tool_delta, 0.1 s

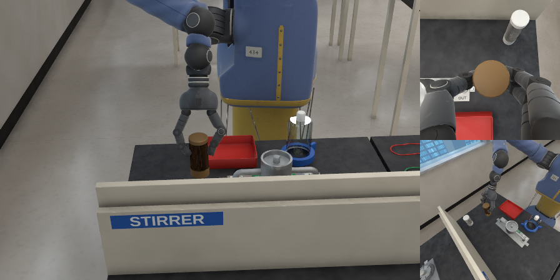R -52 783 1242, -2 90 -44, -100 0 4, 45, tips 0 -34 176, 15 32 178, -15 34 178. Base. Camera 958, -1 52 85, 100 3 0

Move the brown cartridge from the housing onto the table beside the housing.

R480504543500500500486t500518495i500487497m500486497 B500500500
